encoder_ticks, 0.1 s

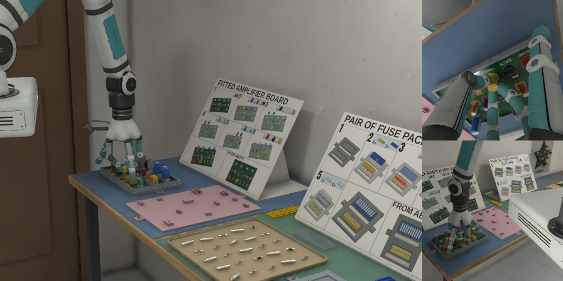R joints -43 46 114 0 20 16, 396 311 39, 0 0 -100, 89 45 0, 12, tips 0 -13 146, 95 -31 143, 8 12 146, -8 12 146, -89 -29 145. Torso joints 761. Base. Camera 228 -1583 650, 21 94 -27, 98 -22 0
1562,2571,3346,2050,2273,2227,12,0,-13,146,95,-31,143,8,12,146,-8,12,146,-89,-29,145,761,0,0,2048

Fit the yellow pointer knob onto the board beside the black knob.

1562,2584,3341,2050,2265,2227,1,0,7,132,100,-32,140,-3,-5,133,3,-3,134,-89,-29,145,761,0,0,2048
